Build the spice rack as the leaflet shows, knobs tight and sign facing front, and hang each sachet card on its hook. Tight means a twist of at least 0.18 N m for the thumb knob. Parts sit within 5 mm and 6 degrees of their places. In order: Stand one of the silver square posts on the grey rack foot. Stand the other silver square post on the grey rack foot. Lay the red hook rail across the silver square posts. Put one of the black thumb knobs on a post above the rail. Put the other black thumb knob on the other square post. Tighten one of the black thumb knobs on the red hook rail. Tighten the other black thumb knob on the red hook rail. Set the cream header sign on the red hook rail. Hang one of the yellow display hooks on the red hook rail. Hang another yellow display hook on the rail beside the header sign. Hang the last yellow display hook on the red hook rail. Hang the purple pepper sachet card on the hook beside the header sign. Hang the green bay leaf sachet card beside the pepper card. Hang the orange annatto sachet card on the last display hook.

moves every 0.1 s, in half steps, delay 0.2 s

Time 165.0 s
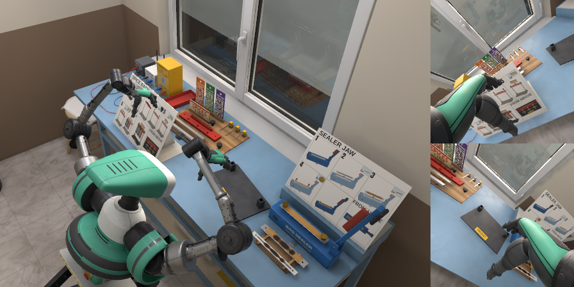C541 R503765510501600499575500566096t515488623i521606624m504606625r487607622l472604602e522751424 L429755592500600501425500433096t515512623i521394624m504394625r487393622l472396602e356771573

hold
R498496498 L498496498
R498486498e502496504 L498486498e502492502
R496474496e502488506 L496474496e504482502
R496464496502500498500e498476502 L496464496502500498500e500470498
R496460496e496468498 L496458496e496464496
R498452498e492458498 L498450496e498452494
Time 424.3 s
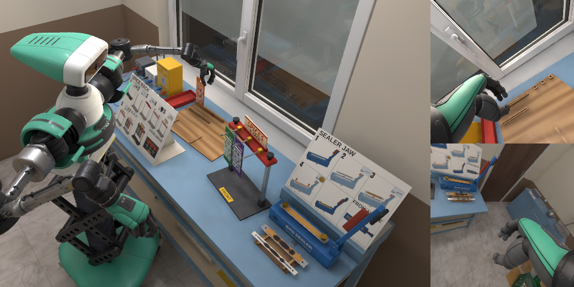C541 R454713405500600499598500479038t515521624i523573626m506573625r490540566l479539559e358708411 L497760663503600496424500435015t515468624i523438625m506438625r490459566l479461560e392722664

L467538618500494502500
L471534615500494502500
L473530605500494500500e492510498
L476526591500494500500
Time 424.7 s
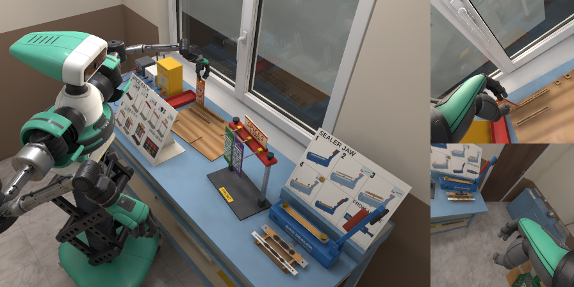C541 R454713405500600499598500479038t515521624i523573626m506573625r490540566l479539559e357708411 L490768687501600496427498432015t515468624i523438625m506438625r490459566l479461560e387723663

L483520567
L490510543500498500500
L495506520
hold
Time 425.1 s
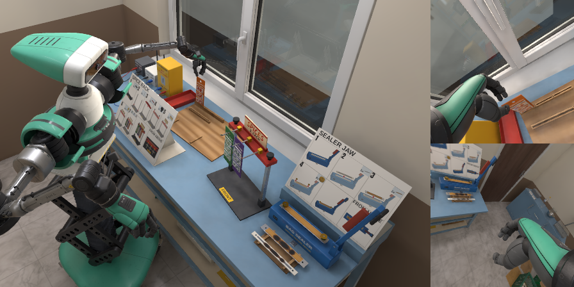C541 R454713405500600499598500479038t515521624i523573626m506573625r490540566l479539559e358709411 L487772702501600495428497430015t515468624i523438625m506438625r490459566l479461560e387724663

hold
hold
hold
L500512502500498502500t500498500i501503500m500502500
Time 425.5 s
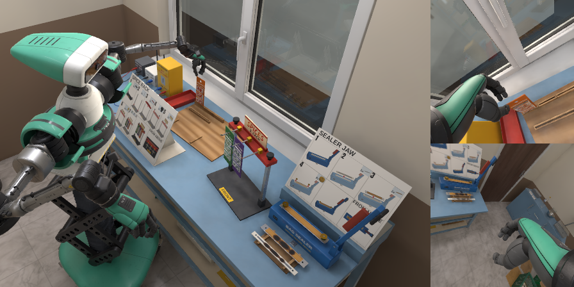C541 R454713405500600499598500479038t515521624i523573626m506573625r490540566l479539559e358709411 L487772703501600495429497430015t515468624i523438625m506438625r490459566l479461560e387724663

L500524506t500496500i501505500m500504500
L500532506500498502500t500496500m500504500
L500530504t500496500i500505500m500505500
L500522502t500496500i500505500m500505500
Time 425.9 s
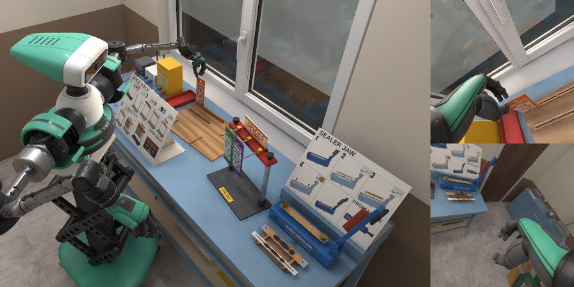C541 R454713405500600499598500479038t515521624i523573626m506573625r490540566l479539559e358709411 L487776704500600495429496429008t515465624i524442625m506441625r490459566l479461560e388723663

L500514502t500496500i500505500m500505500
Lt500496500i500505500m500505500
L500502500t500498499i499501499m500500499
Lt501492497i498503498m500502498r500500498l500499498
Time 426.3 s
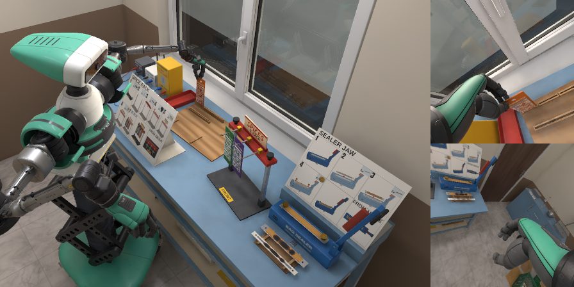C541 R454713405500600499598500479038t515521624i523573626m506573625r490540566l479539559e358709411 L487780704500600495429496429000t515462625i524447626m506447625r490459566l479461560e388723663

Lt501486495i498506497m500505497r500500497l501500497
Lt502484494i498507497m500507497
L500498500i498507497r500500497l501500497
L500492500i498508497m499507497r500500497
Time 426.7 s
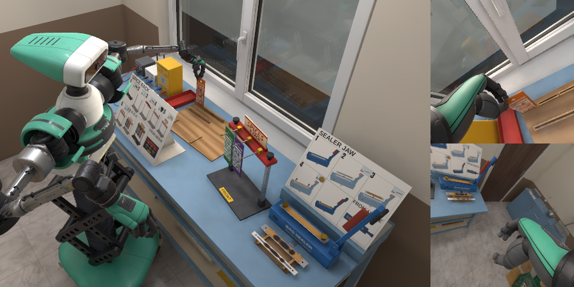C541 R454713405500600499598500479038t515521624i523573626m506573625r490540566l479539559e358709411 L487780704500600495430496429000t515461624i523448625m506447625r490460563l479461557e388723663

L500482500l500500498
L500468500r500500497l500500498
L498462500498500500500l500500498e502506500
L500462500
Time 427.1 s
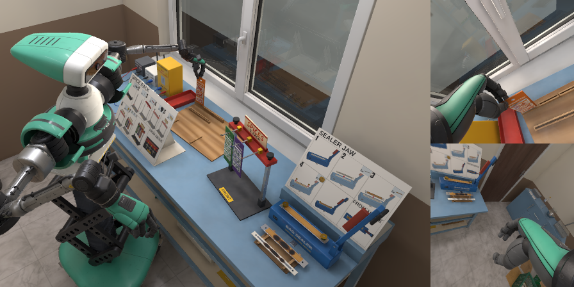C541 R454713405500600499598500479038t515521624i523573626m506573625r490540566l479539559e358709411 L487777704500600495430497429000t515461624i523448625m506448625r490460561l479461555e388723663

L500468500r500499497l500499498
L500480498
hold
hold
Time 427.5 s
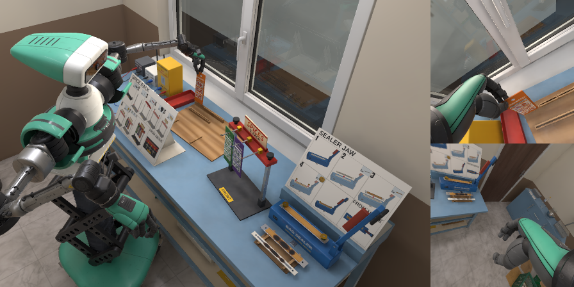C541 R454713405500600499598500479038t515521624i523573626m506573625r490540566l479539559e358709411 L487770704500600495430496429000t515461624i523448625m506448625r491459557l479460552e388724663

Lt501485494r499499499l500499499
L500500498
L501496486
L503492470
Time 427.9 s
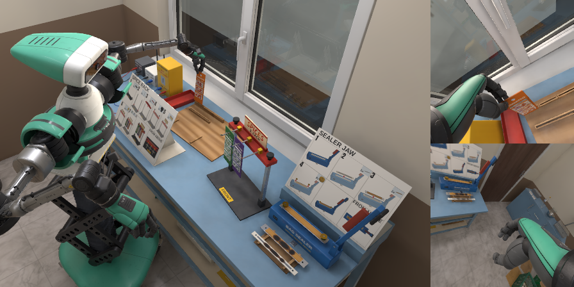C541 R454713405500600499598500479038t515521624i523573626m506573625r490540566l479539559e358709411 L486770704500600495430496429000t515460624i523448625m506448625r490458556l478459551e388724663

L505484442500502500500
L508478414500504500500
L511472389500506500500e490500498
L510470375500506500500e492506498
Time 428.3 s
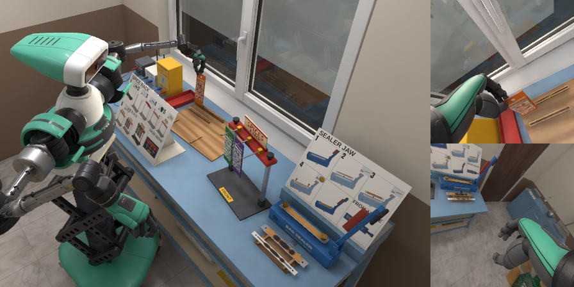C541 R454713405500600499598500479038t515521624i523573626m506573625r490540566l479539559e358709411 L488768693500600495429496430000t515460624i523448625m506448625r490458556l478459551e386723663

L510466371500506498500e504502500
L512466369500506500500e514494503
L512466369500506500500e526490505
L512468367500506500500e540492504
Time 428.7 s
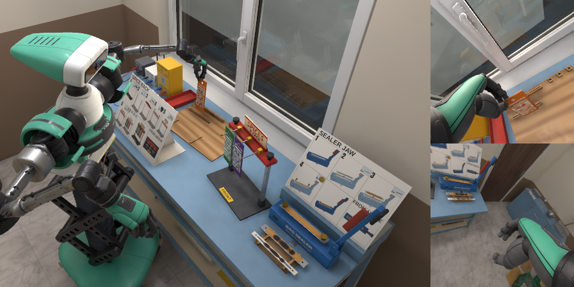C541 R454713405500600499598500479038t515521624i523573626m506573625r490540566l479539559e358709411 L490761667501600495426498433000t515460624i523448625m506448625r490458556l478459551e386723663

L512468367500506500500
L512468369498506500500
L512468369498506500500
L512466369500506500500
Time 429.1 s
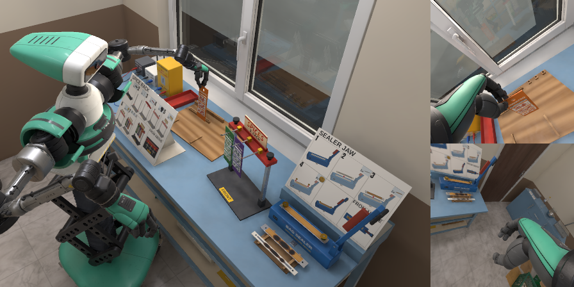C541 R454713405500600499598500479038t515521624i523573626m506573625r490540566l479539559e357708411 L492755641502600496423499436000t515460624i523448625m506448625r490458556l478459551e395720664

L512468369500506500500
L512468369500506500500
L512468369500506500500
L512466369500506500500
